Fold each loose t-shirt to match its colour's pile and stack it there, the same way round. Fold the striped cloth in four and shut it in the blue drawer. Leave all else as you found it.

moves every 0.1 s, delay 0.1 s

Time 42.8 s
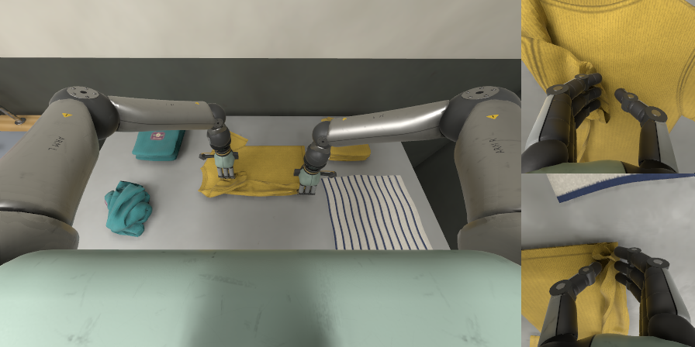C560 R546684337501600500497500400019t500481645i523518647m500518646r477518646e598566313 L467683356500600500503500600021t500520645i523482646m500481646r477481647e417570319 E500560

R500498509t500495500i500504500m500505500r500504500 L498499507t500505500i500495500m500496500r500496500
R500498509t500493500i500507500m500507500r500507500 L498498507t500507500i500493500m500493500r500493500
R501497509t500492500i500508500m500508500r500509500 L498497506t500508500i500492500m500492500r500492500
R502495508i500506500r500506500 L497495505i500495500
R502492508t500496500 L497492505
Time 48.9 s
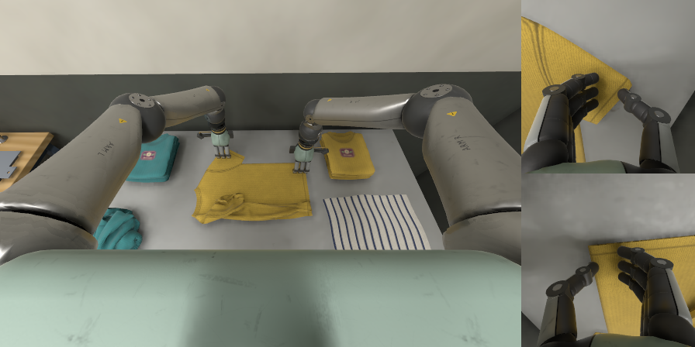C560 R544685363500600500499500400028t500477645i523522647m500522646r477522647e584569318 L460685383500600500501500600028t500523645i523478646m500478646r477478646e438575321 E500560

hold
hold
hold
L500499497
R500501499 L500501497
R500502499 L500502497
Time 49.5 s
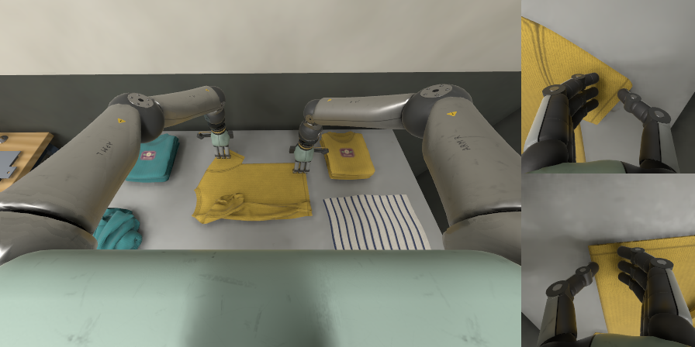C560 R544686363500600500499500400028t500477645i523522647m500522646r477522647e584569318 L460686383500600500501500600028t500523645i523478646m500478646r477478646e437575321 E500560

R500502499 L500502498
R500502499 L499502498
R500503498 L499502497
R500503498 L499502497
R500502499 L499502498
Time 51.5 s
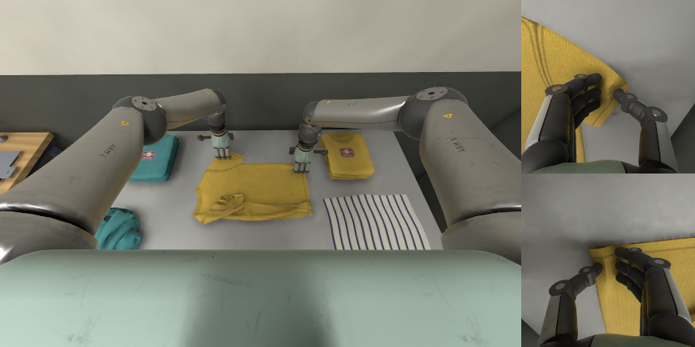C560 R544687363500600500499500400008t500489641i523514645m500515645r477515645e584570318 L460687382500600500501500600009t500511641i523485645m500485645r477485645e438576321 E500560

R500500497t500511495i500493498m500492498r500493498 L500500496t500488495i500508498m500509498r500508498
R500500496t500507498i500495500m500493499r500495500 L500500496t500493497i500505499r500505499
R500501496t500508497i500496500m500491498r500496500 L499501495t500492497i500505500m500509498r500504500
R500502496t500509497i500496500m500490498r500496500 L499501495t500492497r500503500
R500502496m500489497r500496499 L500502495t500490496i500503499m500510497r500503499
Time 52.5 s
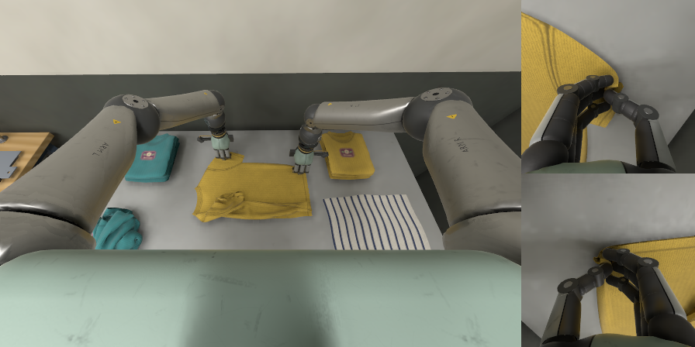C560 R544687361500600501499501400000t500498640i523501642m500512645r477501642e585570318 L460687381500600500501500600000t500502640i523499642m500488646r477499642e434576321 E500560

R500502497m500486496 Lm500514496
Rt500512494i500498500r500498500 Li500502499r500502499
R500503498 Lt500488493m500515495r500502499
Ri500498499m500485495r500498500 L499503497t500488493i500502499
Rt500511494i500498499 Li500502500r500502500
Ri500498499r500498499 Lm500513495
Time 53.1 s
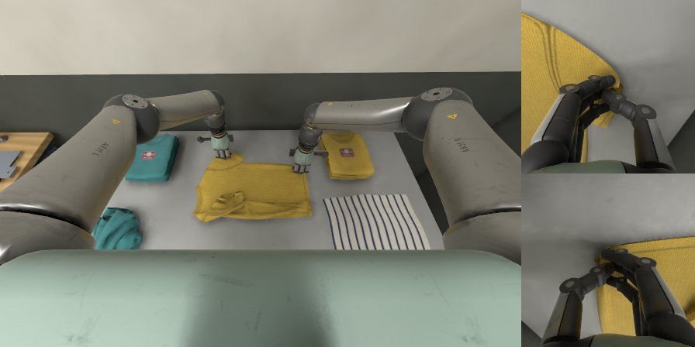C560 R544687361500600501499501400000t500501639i523499642m500512646r477499642e585570318 L460687381500600500501500600000t500499639i523501641m500490646r477501642e435576322 E500560

Rm500484494r500498499 Lm500514495
Rt500509495i500498500r500498499 Lt500490495
Li500501500
Lt500490495
Rm500484494r500499500 Lm500515495r500501500
Lt500490494m500516494
R500503498 L499501496501500500500i500501499
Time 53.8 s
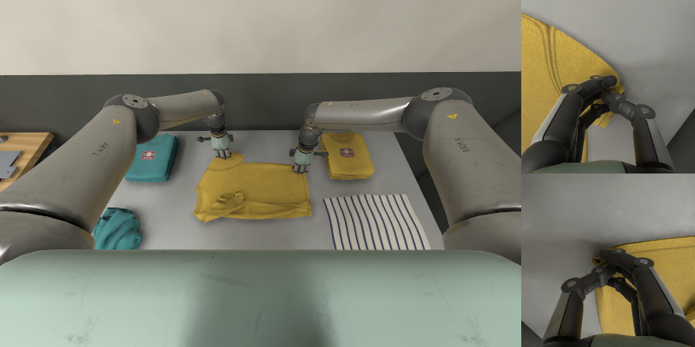C560 R544687361500600500499500400000t500503638i523497642m500511647r477497641e585570318 L460687381500600500501500600000t500498639i523503642m500489647r477503642e435576322 E500560

R500501497503499499500 L499492495503500500500
R500499497505499499500r500499500 L499482494505500500500i500501500
R500497496506500499500i500499500 L500476493507500500500r500501499
R500495495507500500500t500509496 L500476490507500500500t500490494
R500494495508500500500 L500476488507500500500t500490495i500501500m500518493r500501500
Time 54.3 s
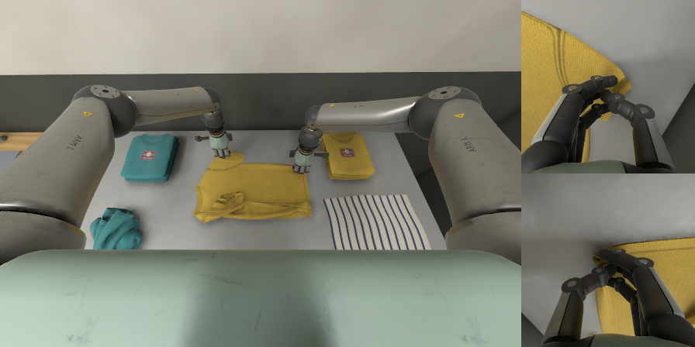C560 R544686360501600507499507400000t500504638i523496642m500512647r477496642e590569316 L460680378500600509501491600000t500497638i523504642m500488647r477504641e420567320 E500560

R500495496505500500500t500509495m500482493r500499500 L500483490
R500497498502500500500t500509495i500499500m500481493 L500493495501500500500
Rr500499500 Lt500490494i500501500r500501500
Ri500498499r500499499 Lm500519493
R500500499t500510494m500480491r500498499 Lt500496497i500498501m500516494r500498501
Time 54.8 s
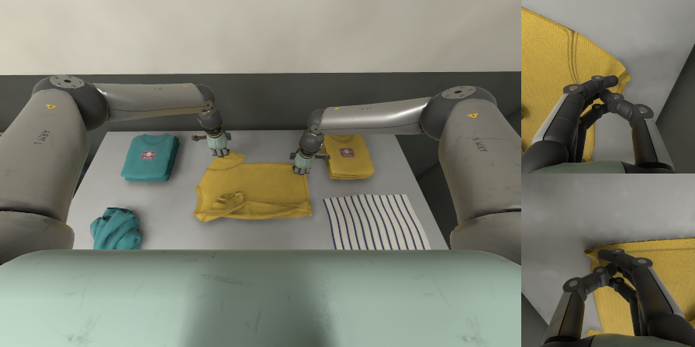C560 R544685360501599514499514401000t500505639i523495642m500512649r477495642e592568315 L460674376500599514501486599000t500496639i523505642m500487648r477505642e415565319 E500560

Rm500480492 Lt500502500i500495502m500512496r500495502
R500498499t500509494m500482492r500499500 L500499499t500504501i500494503m500510497r500494503
R500496500498500500500t500501498i500504502m500486494r500505502 L500500501498500500500t500506502i500493503m500506498r500493503
R500495501495500500500t500492503i500509505m500492497r500509505 L500501503495500500500t500509503i500493503m500503499r500493503
R500496501494500500500t500482505i500516505m500500498r500516505 L500501504494500500500t500514503i500489502m500496499r500489502
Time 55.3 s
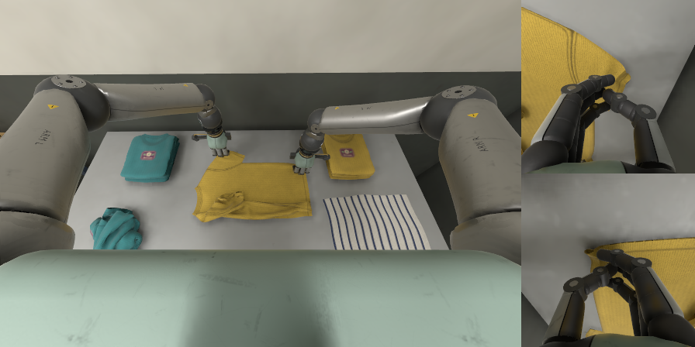C560 R544684360501599511499511401000t500503639i523496642m500512649r477496642e591567316 L460675376500599511501489599000t500502641i523498645m500490648r477498645e418565320 E500560

R500496501494500500500t500486505i500510504m500498499r500510504 L500502504494500500500t500510503i500494502m500499500r500494502
R500496501494500500500t500487504i500509502m500502500r500509502 L500502503495500500500t500509502i500493501m500496500r500493501
R500497501495500500500m500502500 L499502502495500500500
R500498500495500500500t500493501i500507500m500505500r500506500 L500502502494500500500t500506501i500494500m500495499r500494500
R499498500495500501500t500497501i500503500m500502500r500503500 L501502503495500500500t500502500i500497500m500498499r500497500
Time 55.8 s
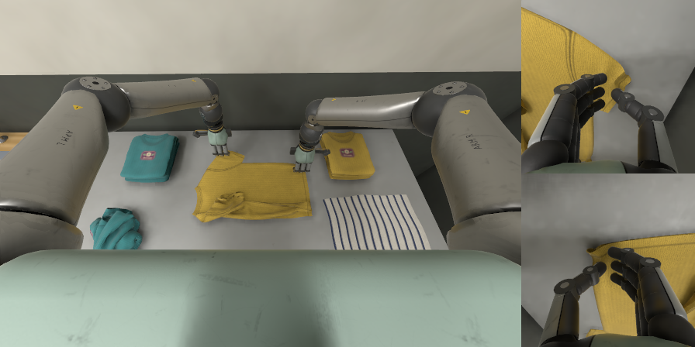C560 R544682361501600501499501400008t500487644i523510647m500513647r477511647e586567317 L460676378500600500501500600011t500515644i523488647m500486648r477488647e428568322 E500560

R500499501t500495500i500505500m500504500r500505500 L500503504t500504500i500495500m500496499r500495500
R500499501499500500500t500498500i500502500m500501499r500503500 L500503503t500502500i500498500m500498500r500498500
R500499500t500496500i500505500m500504499r500505500 L500504503500500500500t500505501i500495500m500496500r500495500
R500499500t500499500i500502500m500501499r500502500 L500505503t500502501i500498500m500498500r500498500
R500500500t500496500i500505500m500504500r500504500 L499505503t500505500i500495500m500495500r500495500
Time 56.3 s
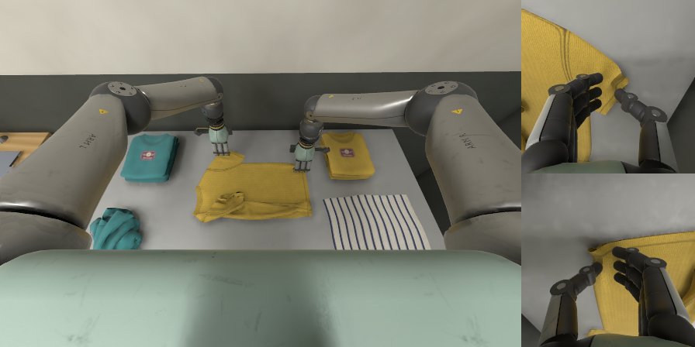C560 R544682361500600497499497400017t500482645i523516647m500517647r477517647e585567318 L460679381500600496501504600020t500520645i523482647m500482647r477482647e435571322 E500560

R500500500t500498500i500502500m500502500r500502500 L500505502t500502500i500498500m500499500r500498500
R500500500t500495500i500505500m500505500r500505500 L500505501t500504500i500496500m500496500r500496500
R500500500t500492500i500507500m500507500r500507500 L499505499t500507500i500493500m500494500r500493500
R500501499t500490500i500509500m500509500r500509500 L499505498t500508500i500492500m500492500r500492500
R500501499i500507500m500507500r500507500 L499504498
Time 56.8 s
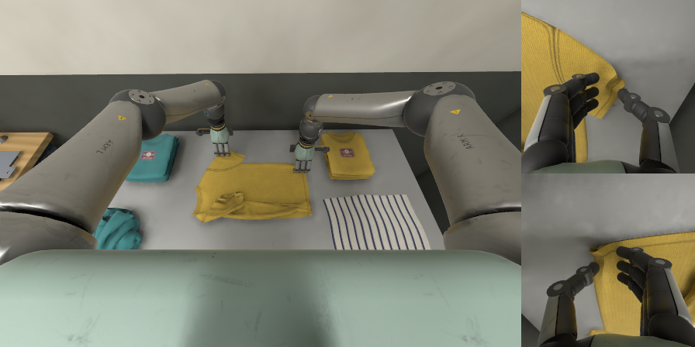C560 R544683362500600497499497400030t500475645i523523647m500523647r477523647e584568318 L460682383500600496501504600032t500526645i523476647m500476647r477476647e439574321 E500560

R500502499 L499504498
R500503499 L500504497
R500504499 L500504497
R500503499 L499503497
R500502498
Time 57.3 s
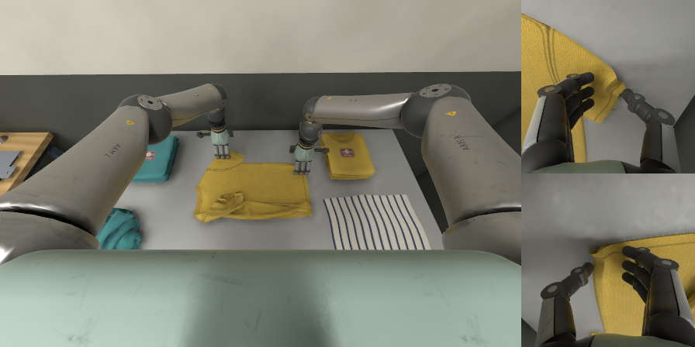C560 R544685362500600497499497400042t500469645i523529647m500529647r477529647e583569318 L460685383500600496501504600041t500530645i523471647m500471647r477471647e442577321 E500560

L499499498
hold
L500499497
hold
R500500499 L500500497
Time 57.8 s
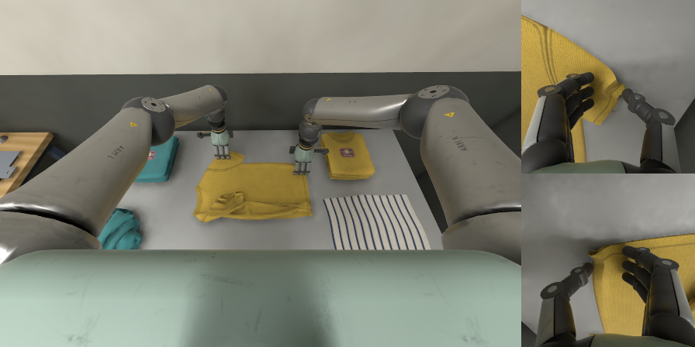C560 R544685362500600497499497400042t500469645i523529647m500529647r477529647e583569318 L460685383500600497501503600041t500530645i523471647m500471647r477471647e442577321 E500560

R500502499 L499501497
R500503499 L499502496
R500503499 L499502497
R499502498 L500502497
R499502498 L500502496
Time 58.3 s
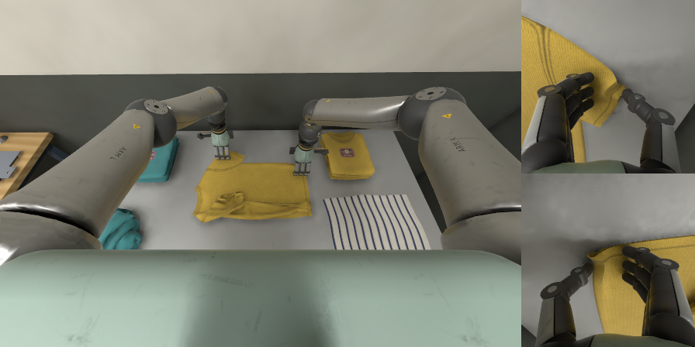C560 R544687362500600497499497400042t500469645i523529647m500529647r477529647e583571318 L460687383500600497501503600041t500530645i523471647m500471647r477471647e444579320 E500560

R499503498 L499503496
hold
L499503496
Ri500501500r500501500
hold
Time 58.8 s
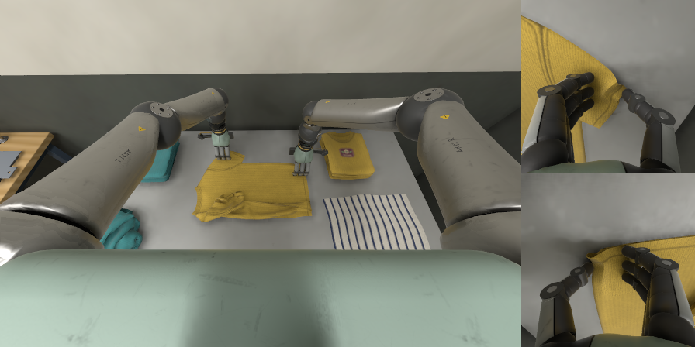C560 R544687363500600497499497400042t500469645i523529646m500529646r477529646e582571319 L460687384500600497501503600041t500530645i523471647m500471647r477471647e445579321 E500560

Rm500501500 Lt500501500
L499502496i500499500m500499500
hold
Rt500500501m500501501 Lr500499500
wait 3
Rt500502500i500499500m500498500r500499500 Lt500499500i500502500m500502500r500502500
Rt500503500 Lt500498500i500501500m500501500r500501500
R500502496t500508498i500496499m500495499r500496499 L499502495t500491498i500504499m500504499r500504499
Rt500516496i500492499m500492498r500492499 L499502494t500483495i500509498m500508498r500509498
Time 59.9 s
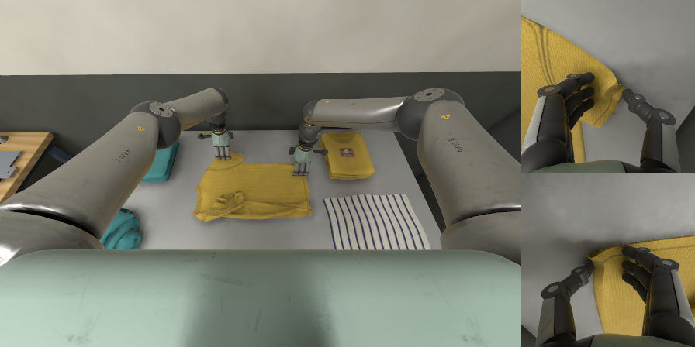C560 R544687362500600497499497400038t500471645i523528646m500527647r477528646e583571318 L460687383500600497501503600039t500529644i523472646m500473646r477472646e444579321 E500560

R500502496t500523492i500488497m500488497r500488497 L499502494t500477492i500512497m500512497r500513497
R500501496t500520492i500488497m500488497r500488497 L499501495t500480493i500512498m500512498r500512498
R500501497t500515494i500490498m500490498r500490498 L499501495t500486495i500510498m500510498r500510498
R500501498t500507499 L499501495t500492498i500508499m500508499r500507499
R500501497t500502501i500496500m500495500r500496500 L499501495t500497501i500505500m500505500r500505500
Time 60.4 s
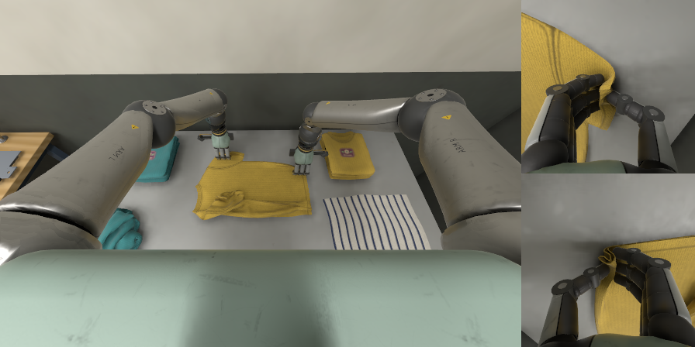C560 R544688361500600497499497400002t500494637i523513643m500514644r477513643e583571318 L460688382500600497501503600001t500505637i523488643m500486643r477488643e441578321 E500560

R500501496t500501502i500498501r500498501 L499501495t500500502i500502501
R500502496i500498501r500498501 L499502495i500502501r500502501
R500503496t500503501i500498501m500495500r500498501 L499502495t500499501m500504500
R500503496t500506499i500496500m500494499r500497500 L499503494t500497500i500502500m500505500r500502500
R500503496t500507498m500493499r500496500 Lt500495499i500502500r500502500
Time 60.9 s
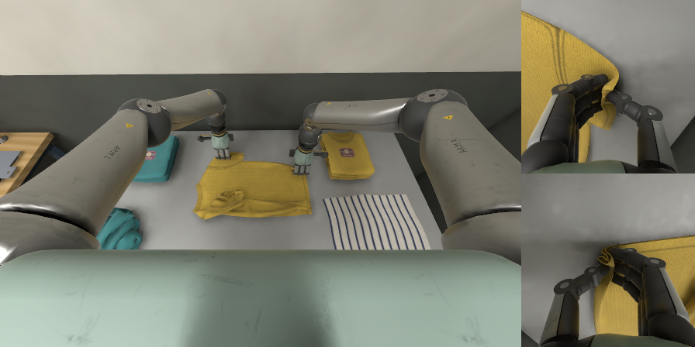C560 R543688360500600497499497400002t500493640i523510644m500513645r477510644e584571318 L460688381500600497501503600001t500507640i523492644m500488644r477491644e439578321 E500560

R500503495t500510496i500495499m500491498r500495499 L499503494t500491497i500504499m500507498r500504499
Rt500510495i500495498m500490497r500495498 L499503494t500489496i500505499m500509498r500505499
R501503496t500512494i500495498m500489496r500495498 L499503494t500488495i500505499m500510497r500505499
R501503495t500513493i500495498m500487496r500495498 L499503494t500488494i500505499m500511497r500505499
Lt500487494m500513497
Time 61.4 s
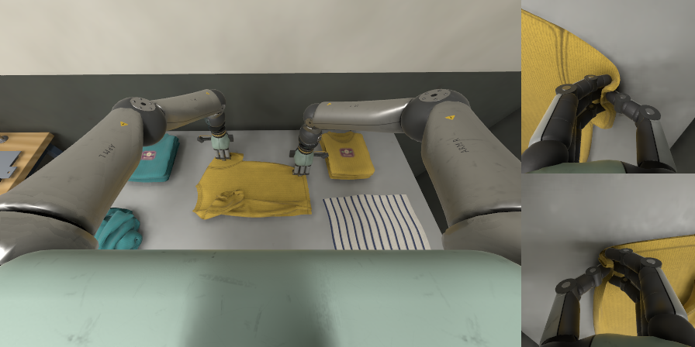C560 R544688359499600497499497400001t500495641i523504642m500513645r477504643e585571318 L460688380500600497501503600000t500505640i523497643m500487645r477496643e437577321 E500560

R500502496t500513493 L500503495i500503499m500513496r500504499
Lt500487493i500503499m500514496
R500503498i500498500 L499503496t500486493r500503499
Rt500513493m500486496 L499502497r500503499
Rr500498500
Li500502500m500515495r500503499
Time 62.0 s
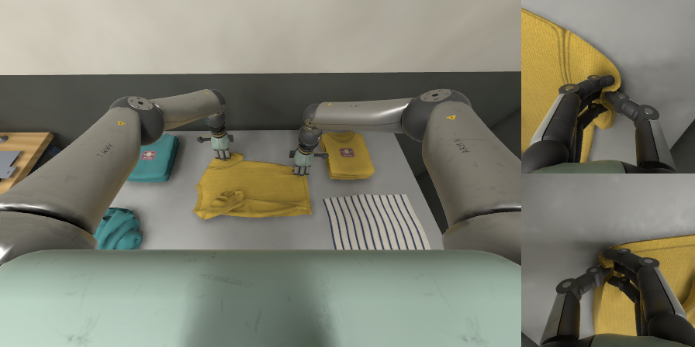C560 R543687359500600497499497400001t500495641i523502643m500514646r477503643e585571318 L460687379500600497501503600000t500504641i523501642m500487646r477499643e437577321 E500560

Rt500514493i500498499r500497499 Lt500486492m500516495
hold
Lr500503499
Ri500498499m500485495 Lt500485492
Rt500514492r500497499
Ri500498499 Li500501499
R501503497 L499502496i500502499m500517494r500503498
R501501497503500499500 L499495495502500500500
R501500497505500499500 L498487495505500500500
R501499496506500499500m500484495 L498482494507500500500r500503499
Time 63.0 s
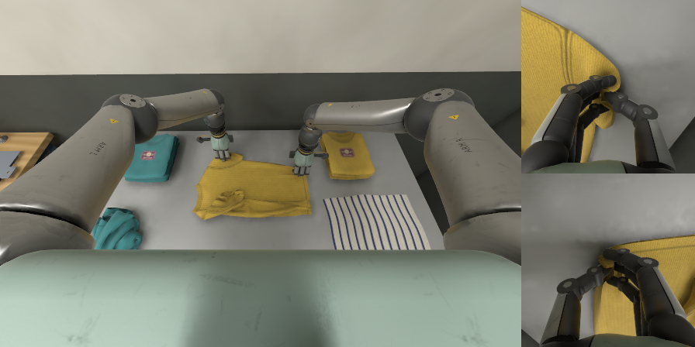C560 R543687358500600500499500400001t500496641i523501642m500514646r477502643e587570317 L460685378500600500501500600000t500502641i523502642m500486647r477500642e430574321 E500560

R501498496506500500500 L500480493506500500500t500486492
R500497496506500500500t500514492i500498500 L501481491506500500500m500519493
R501497496507500500500 L501481491506500500500r500503499
R501497496507500500500m500483494 L500483489506500500500i500501500
R500496496506500500500t500514493r500497499 L500483488506500500500m500520493r500503499
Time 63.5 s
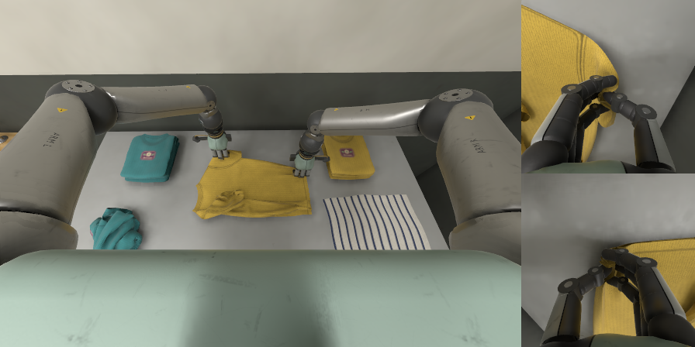C560 R544686357500599512499512401000t500497641i523500642m500515647r477502642e593569315 L460675374500599512501488599000t500501641i523503642m500485648r477501643e415566319 E500560

R499496496506500500500i500499499 L499485485506500500500
R500496496506500500500m500482493 L499486485506500500500t500486492i500501500r500503499
R500496495506500500500t500513492i500498499m500481493r500497499 L500487484505500500500m500520492
R500496495506500500500i500498500m500480493 L500488483505500500500r500504499
R501497495506500500500r500497499 L500489482506500500500i500501500m500521492
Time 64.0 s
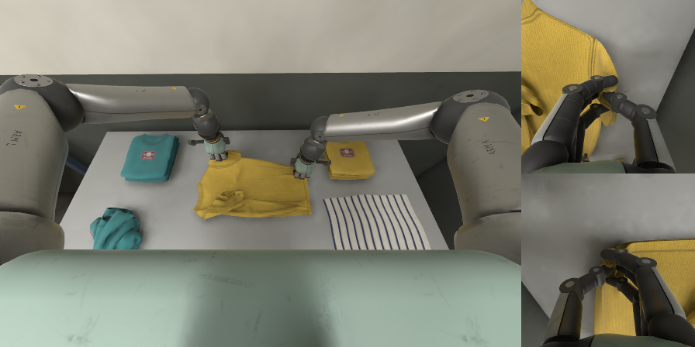C560 R544684355501597523499523403000t500498641i523499642m500515648r477500642e597568313 L460668366500597523501477597000t500501641i523504642m500485648r477501643e404562315 E500560

R500497495506500500500t500514492r500497499 L500490481506500500500r500504498
R499497495506500500500r500497499 L500491480506500500500
R500497495506500500500m500480492 L500493480506500500500t500486491i500501499
R501498495506500500500i500499500r500497499 L500495480506500500500
R500498494506500500500m500479492 L500496479505500500500e493498496
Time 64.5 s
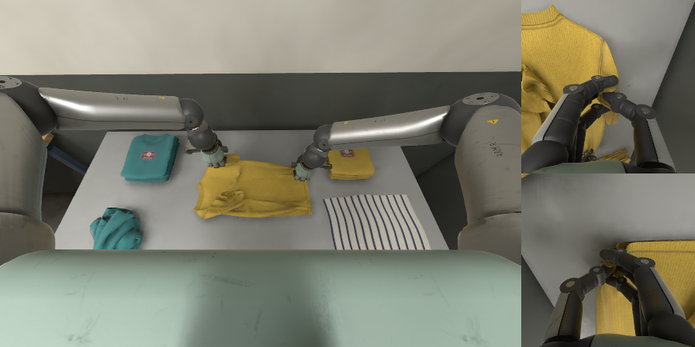C560 R544683353501594534499534406000t500499641i523498642m500515648r477500643e601569311 L459663357500594534501466594000t500501641i523505641m500485649r477503642e396560312 E500560

R500498494506500500500 L500498479505500500500
R501498494506500500500 L500499479506500500500
R500499494507500500500t500515491i500499499r500497499 L500501479506500500500
R499499494507500500500 L500502480506500500500
R500499495506500500500 L500504480506500500500
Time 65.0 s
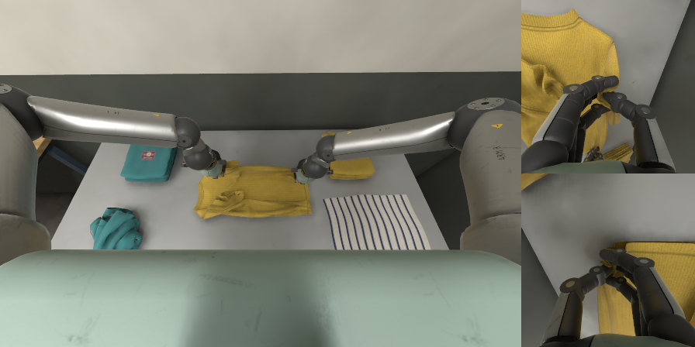C560 R544682351501589545499545411000t500499641i523497641m500515649r477499643e604570309 L459663346500590544501456590000t500501641i523505641m500485649r477503642e393562309 E500560

R500499496506500500500i500499500 L500505481506500500500
R500500496506500500500 L500507482506500500500
R500500495506500500500 L500508483506500500500
R500500495506500500500m500478492 L500509484506500500500
R500500496506500500500 L500509486506500500500e501509498
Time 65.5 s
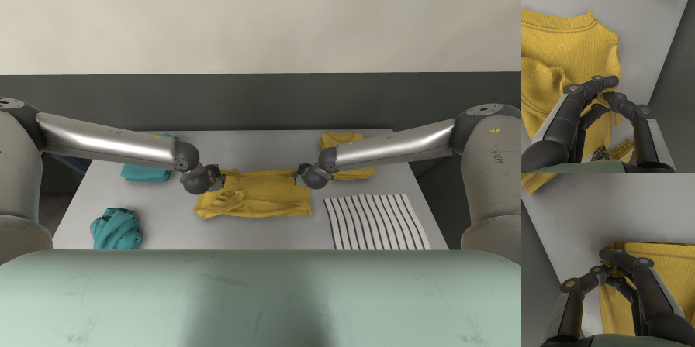C560 R544682349501584554499554416000t500499641i523497642m500515649r477499643e605572308 L459667337501584554501446584000t500501641i523505641m500485649r477503642e391568307 E500560

R500500497e503505497 L500506491504500500500
Rr500497498
Rm500478491
hold
Rr500497499
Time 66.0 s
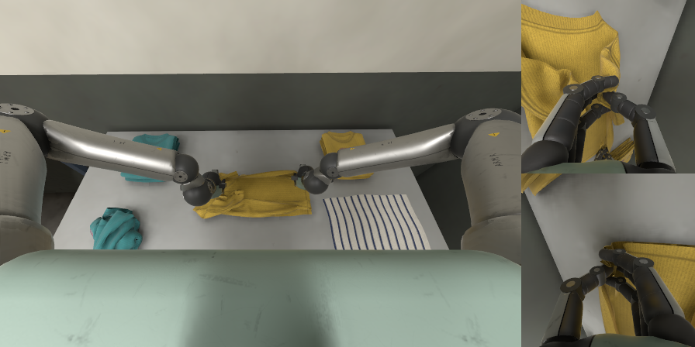C560 R543682349501582557499557418000t500499641i523497642m500515649r477498642e606573307 L459669335501582557501443582000t500501641i523505641m500485649r477503642e392569307 E500560

hold
hold
L501499500
hold
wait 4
Le496507495
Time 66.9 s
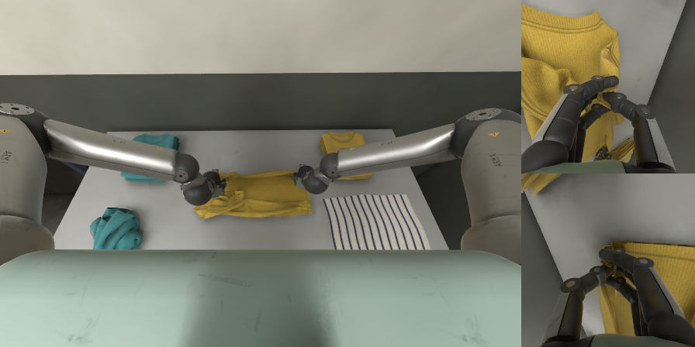C560 R544682349501582557499557418000t500499641i523497642m500515649r477498643e606573307 L459669336501582557501443582000t500501641i523505641m500485649r477503642e392569307 E500560

Le489518486
Le485525480
Lt500486492e486526478
Le488525478
Le490524478
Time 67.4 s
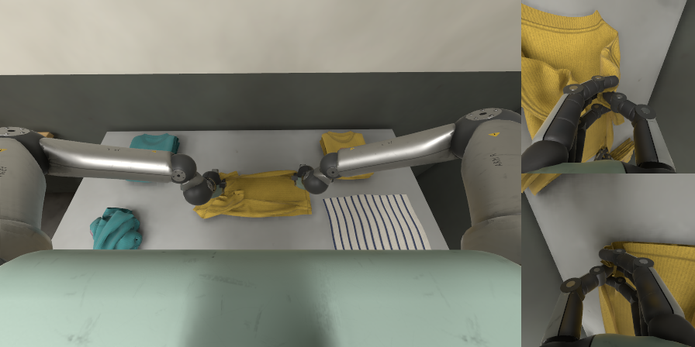C560 R544682349501582557499557418000t500499641i523497642m500515649r477498643e606573307 L459669336501582557501443582000t500501641i523505641m500485649r477503642e385581298 E500560

Le492523478
Le493522479
L500499498m500522491e495521478
Le496520478
Le498520478
